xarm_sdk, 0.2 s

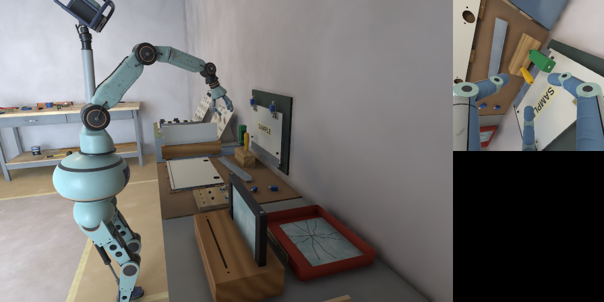R 668 152 1126, 40 -1 -92, 91 -5 40, 68, tips 0 -41 146, 36 21 146, -36 22 146. Base. Camera 253 -1361 1374, 25 92 -30, 96 -27 -2
arm.set_servo_cartesian([667.6, 152.1, 1125.8, 156.3, -0.9, 87.0])
arm.set_gripper_position(404)
arm.move_thumb(0.0, -41.5, 146.2)
arm.move_index(36.3, 20.9, 146.2)
arm.move_middle(-36.0, 21.6, 146.1)
base.move(0.0, 0.0, 0.0)

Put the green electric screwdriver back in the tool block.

arm.set_servo_cartesian([655.7, 149.7, 1130.7, 156.8, -0.7, 86.9])
arm.set_gripper_position(405)
arm.move_thumb(0.0, -41.7, 146.3)
arm.move_index(37.3, 21.7, 146.1)
arm.move_middle(-35.7, 21.4, 146.1)
base.move(0.0, -0.2, 0.0)
